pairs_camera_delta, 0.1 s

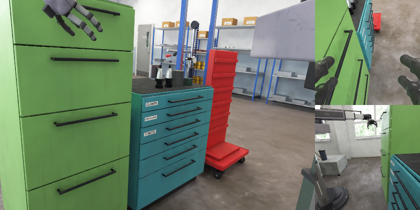R -243 -248 733, 38 46 80, 78 30 -55, 100, tips 18 -58 147, 18 58 147, -18 58 147, -18 -58 147. Camera 1047, 7 -97 -24

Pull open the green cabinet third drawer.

position x=-1 y=+13 z=+3 grip=+1 index index_x=+0 index_y=+0 index_z=+0 middle middle_x=+0 middle_y=+0 middle_z=+0 ring ring_x=+0 ring_y=+0 ring_z=+0
